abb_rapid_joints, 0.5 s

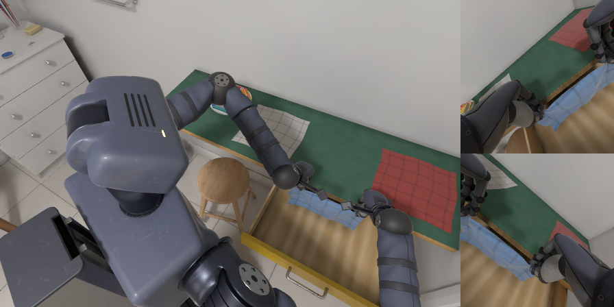R joints 38 61 -42 106 64 -56 11, 550 -275 864, 3 8 -100, 90 42 7, 0, tips 15 35 124, 21 48 125, 4 46 125, -13 47 122, -28 49 109. L joints 95 -2 -112 99 52 -82 121, 494 -96 864, 7 -5 -100, -98 -17 -7, 0, tips 14 -37 125, 21 -51 126, 4 -53 125, -12 -47 122, -28 -49 109. Torso joints 649. Base. Camera 39 -277 1643, 38 47 -80, 74 -67 -5
T_ROB_R: MoveAbsJ [38.2,60.7,-41.7,106.2,64.3,-55.7,11.2], vmax, fine, tool0;
T_ROB_R: g_MoveTo 0.0;
T_ROB_R: Set_thumb [15.1,35.4,124.1];
T_ROB_R: Set_index [21.2,48.1,124.9];
T_ROB_R: Set_middle [3.6,45.9,125.0];
T_ROB_R: Set_ring [-12.5,46.8,121.8];
T_ROB_R: Set_little [-27.9,48.7,109.4];
T_ROB_L: MoveAbsJ [94.7,-1.7,-111.9,98.5,51.7,-82.0,120.7], vmax, fine, tool0;
T_ROB_L: g_MoveTo 0.0;
T_ROB_L: Set_thumb [14.2,-37.3,124.7];
T_ROB_L: Set_index [21.1,-50.9,125.8];
T_ROB_L: Set_middle [4.0,-52.9,124.7];
T_ROB_L: Set_ring [-12.3,-46.7,121.7];
T_ROB_L: Set_little [-27.8,-49.1,108.7];
Set_torso [649.4];
Set_base [0.0,0.0,0.0];

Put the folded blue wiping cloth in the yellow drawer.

T_ROB_R: MoveAbsJ [32.6,65.3,-41.1,110.1,63.9,-50.3,12.6], vmax, fine, tool0;
T_ROB_R: Set_thumb [16.2,46.0,121.0];
T_ROB_R: Set_index [20.2,40.9,122.5];
T_ROB_R: Set_middle [4.1,44.0,123.8];
T_ROB_R: Set_ring [-12.5,47.5,121.8];
T_ROB_R: Set_little [-27.9,49.1,109.1];
T_ROB_L: MoveAbsJ [89.0,-2.4,-109.5,100.4,46.5,-87.8,122.0], vmax, fine, tool0;
T_ROB_L: Set_thumb [15.4,-45.5,122.2];
T_ROB_L: Set_index [20.4,-44.9,123.8];
T_ROB_L: Set_middle [4.1,-52.3,123.9];
T_ROB_L: Set_ring [-12.3,-46.6,121.7];
T_ROB_L: Set_little [-27.7,-49.5,109.2];
Set_base [0.1,0.0,0.0];
